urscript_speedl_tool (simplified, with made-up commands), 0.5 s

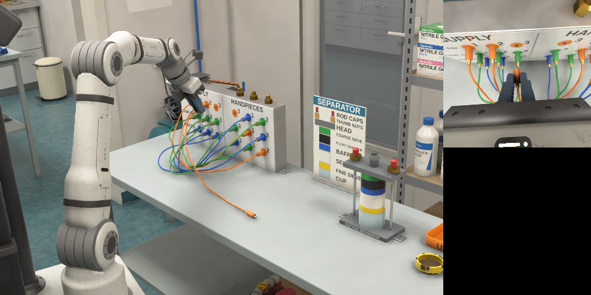R -102 559 1729, 35 87 34, 69 0 -73, 11. Base. Camera 722, -2 37 93, 100 6 0

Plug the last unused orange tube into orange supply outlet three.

speedl(in_tool([0.002, 0.000, 0.008, -0.03, 0.02, 0.05]), a=5)
rq_move(254)
set_base([0.000, 0.000, 0.000])
